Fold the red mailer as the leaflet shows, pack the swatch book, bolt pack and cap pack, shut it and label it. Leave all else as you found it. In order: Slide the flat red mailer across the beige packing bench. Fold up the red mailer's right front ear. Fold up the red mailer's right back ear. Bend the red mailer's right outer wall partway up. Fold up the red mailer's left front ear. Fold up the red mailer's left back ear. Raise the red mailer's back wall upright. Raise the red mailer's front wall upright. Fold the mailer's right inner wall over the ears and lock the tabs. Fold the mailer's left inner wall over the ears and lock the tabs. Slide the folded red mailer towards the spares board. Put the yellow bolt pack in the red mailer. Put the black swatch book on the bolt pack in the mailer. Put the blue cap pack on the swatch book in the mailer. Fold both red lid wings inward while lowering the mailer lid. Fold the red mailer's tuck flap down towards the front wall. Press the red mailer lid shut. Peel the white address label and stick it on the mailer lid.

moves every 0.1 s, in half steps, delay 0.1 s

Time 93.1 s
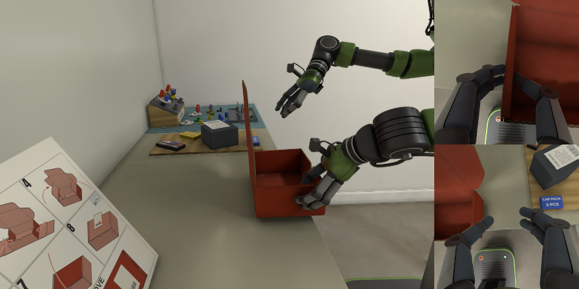C521 R551555465436577501501500600044t500469645i512530646m488530647e669520456 L543585382436577501501500600004t500512642i512491643m488491645e661522350

B501499500
B507494500
B518484500
B530473500
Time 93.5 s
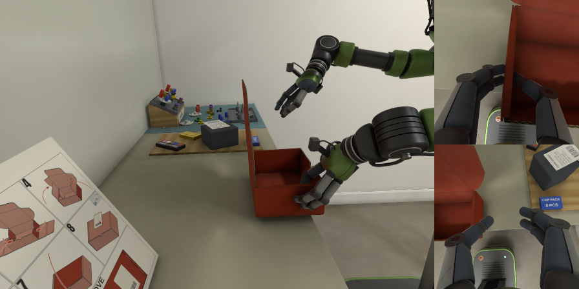C521 R549554466435576501501499600044t500469645i512530646m488530647e666520458 L541585384436576501501500600004t500512642i512491643m488491645e659522353

L493502508500500500500 B537465500
B539464500
B535468500
B526477500
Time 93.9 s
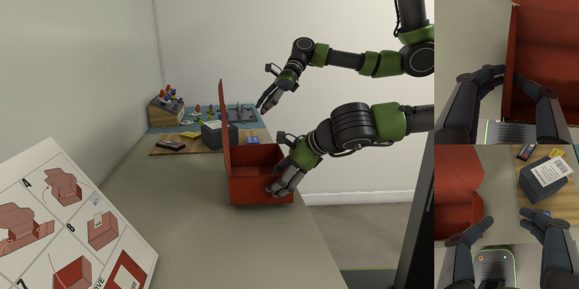C521 R534555481436577501501500600044t500469645i512530646m488530647e654521469 L526585399436577501501500600004t500512642i512491643m488491645e647522364

B513488500
R514490488
hold
hold
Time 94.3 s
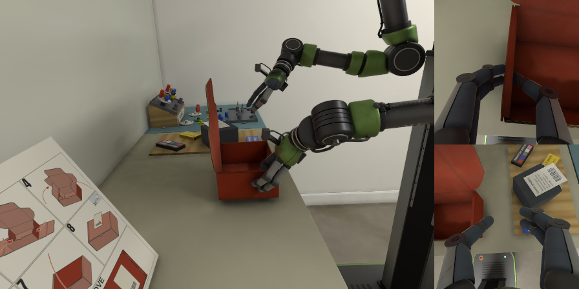C521 R529555485436577501501500600044t500469645i512530646m488530647e648520476 L522585403436577501501500600004t500512642i512491643m488491645e641522371

hold
hold
hold
hold
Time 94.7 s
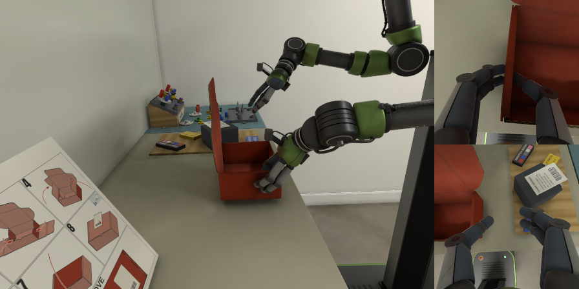C521 R529555485436577501501500600044t500469645i512530646m488530647e647521476 L522585402436577501501500600004t500512642i512491643m488491645e641522370

hold
hold
hold
hold
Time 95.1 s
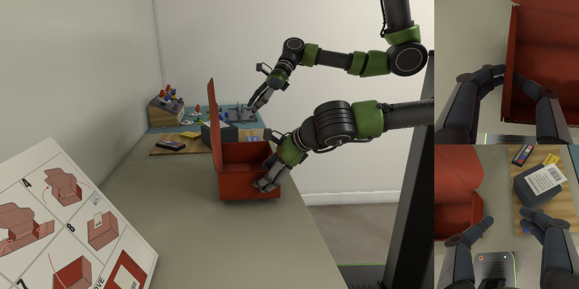C521 R530555485436577501501500600044t500469645i512530646m488530647e647520476 L522585402436577501501500600004t500512642i512491643m488491645e641522370

hold
L500510500
L502520501
L503524499
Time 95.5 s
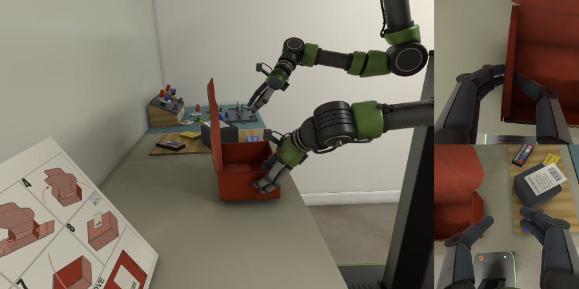C521 R530555485436577501501500600044t500469645i512530646m488530647e647521476 L522587402436577501501500600004t500512642i512491643m488491645e640522371

L503520499500500500500t500484492i500509496m500517492
L502512501t500494498i500503499m500506498
L502506504t500501500i500499500m500499500
L501506505t500502500i500498500m500498500
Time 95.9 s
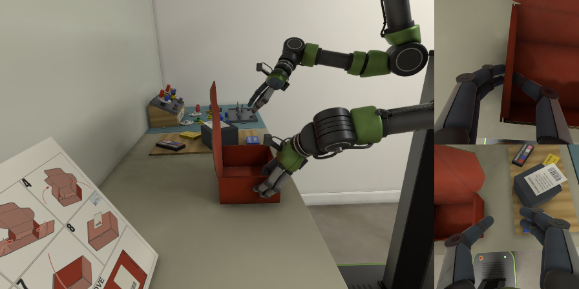C521 R530555485436577501501500600044t500469645i512530646m488530647e647520476 L522589402435576501501500600005t500512642i512490643m488490645e640522371

L500506507t500503500i500497500m500497500
L501504505t500504500i500496500m500497500
L501494503t500509502i500492502m500489501
L493466500501500503500i500492503
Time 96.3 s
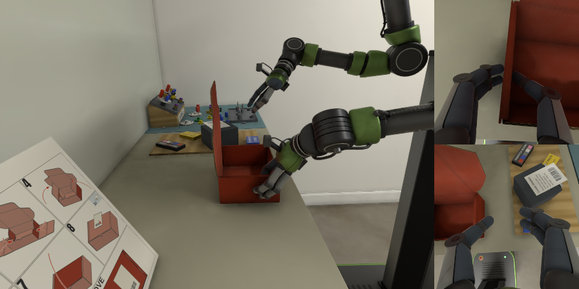C521 R530555485436577501501500600044t500469645i512530646m488530647e647521476 L522590403436577501501500600013t500516642i512486643m488486645e639523370

L483434497500500504500t500506503i500493503
L471410485500500507500
L465404470499500509500i500497500
L459418441499500509500t500501500i500498500
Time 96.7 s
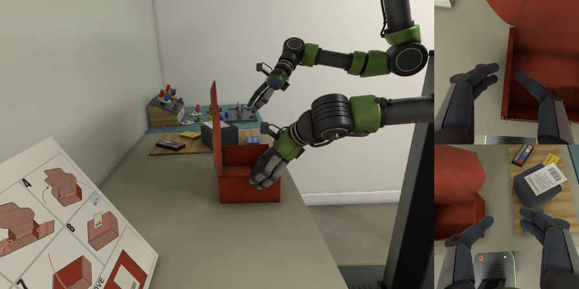C521 R530555485436577501501500600044t500469645i512530646m488530647e647520476 L518577402433574501502500600029t500523645i512478646m488477646e640522371

L455438415499500509500
L460456395501500510500
L465468386500500512500
L480478381500500512500
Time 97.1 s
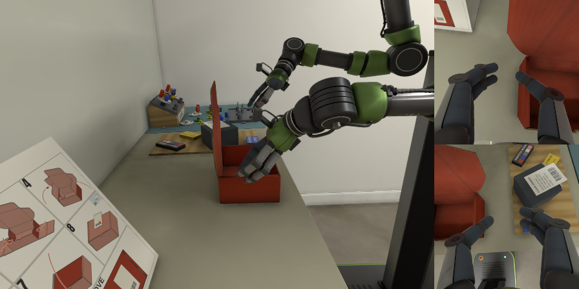C521 R530555485436577501501500600044t500469645i512530646m488530647e647521476 L512569388430571502502500600030t500524645i512477646m488477646e637523375

L492486377499500513500
L502488375500500516500
L504492375500498516500
L506492376500498516500
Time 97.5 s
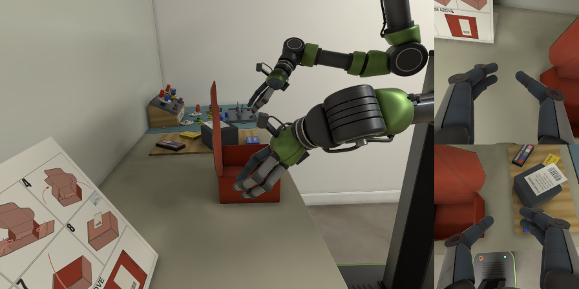C521 R530555485436577501501500600044t500469645i512530646m488530647e647521476 L510566365423564502502499600030t500524645i512477646m488477646e631524380

L503492377500498516500
L503492377500500516500
L504492379498500515500
L504494395499500513500
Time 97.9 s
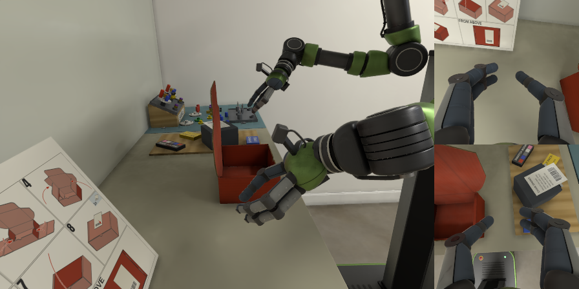C521 R530555485436577501501500600044t500469645i512530646m488530647e647521476 L510564345418557502502499600030t500524645i512477646m488477646e623525379

L504494419499498509500
L504496451
L503496476499498502500
L503498495
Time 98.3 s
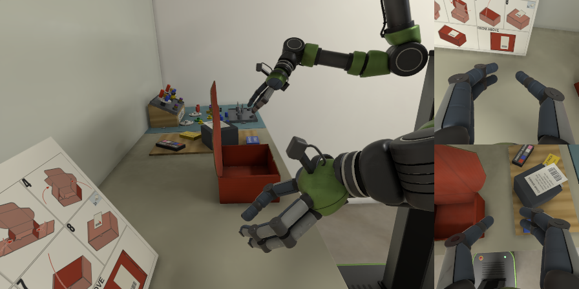C521 R530555485436577501501500600044t500469645i512530646m488530647e647521476 L510564334415553502502500600030t500524645i512477646m488477646e618525375

hold
hold
hold
R473504521499510497500
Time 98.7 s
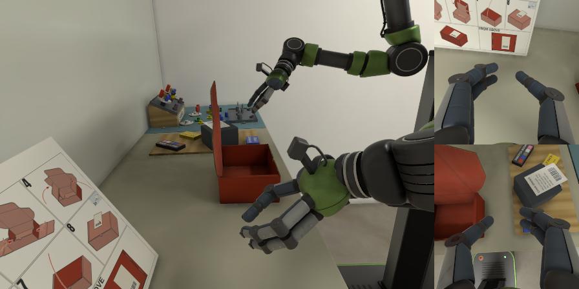C521 R530555485436577501501500600044t500469645i512530646m488530647e647521476 L510564334415553501502500600030t500524645i512477646m488477646e618525375

R444510544499520495500
R416516567498528492500
R404520576497532489500
R399520580495534488500
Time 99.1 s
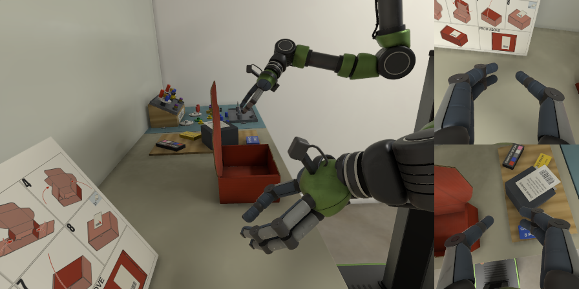C521 R518557494440579508514501599044t500469645i512530646m488530647e636524479 L510564334415553501502500600030t500524645i512477646m488477646e618525376

R398518581494536487500t500496500i500505500m500504500
R399518580494536487500t500489500i500511500m500511500
R399518580492534486500m500510500
R399518580492534486500
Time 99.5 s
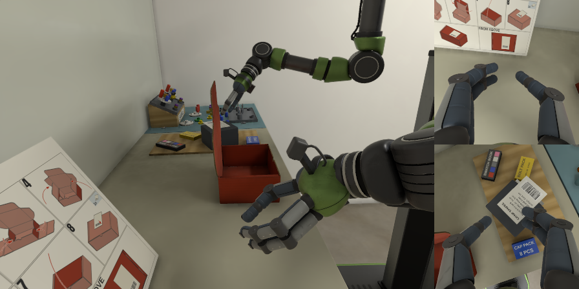C521 R501561507449584516534503594060t500461645i512538647m488538647e616525486 L510564334415553501502500600030t500524645i512477646m488477646e618525376

R396518580490534485500
R396518580490536482500
R396516580489536479500i500501500
R399516580488534477500
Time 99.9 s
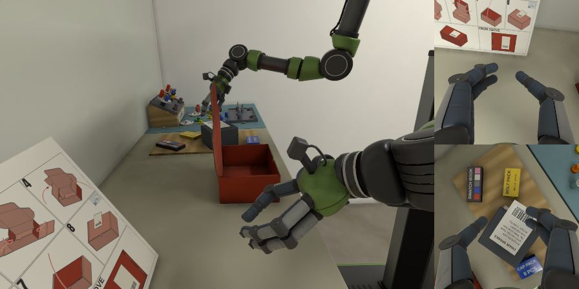C521 R484565521462590520553504585065t500458645i512540646m488540647e595522494 L510564334415553501502500600030t500524645i512477646m488477646e618525376

R407514575488532477500
R424512562490526478500
R445508546492520482500
R469502526
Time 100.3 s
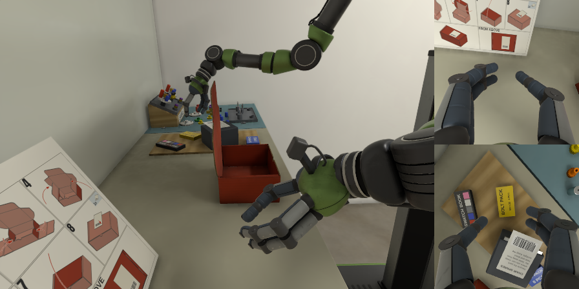C521 R470567532477596519566501575065t500458645i512541646m488540647e575512503 L510564334415553501502500600030t500524645i512477646m488477646e618525376

hold
R499498502500502500500
R503498499
hold
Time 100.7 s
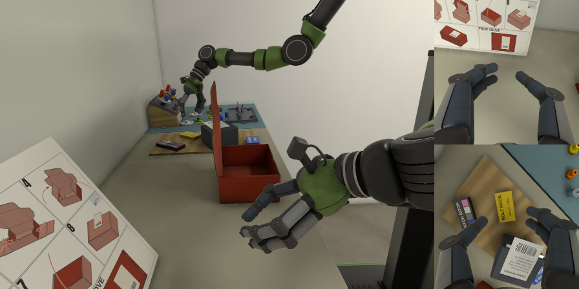C521 R468567534480596519568500573065t500458645i512541646m488540647e572510504 L510564334415553501502500600030t500524645i512477646m488477646e618525376

hold
R502502501 L500498500
R502508501e497508501 Le498510499
R503518499e497520501 Le500522500
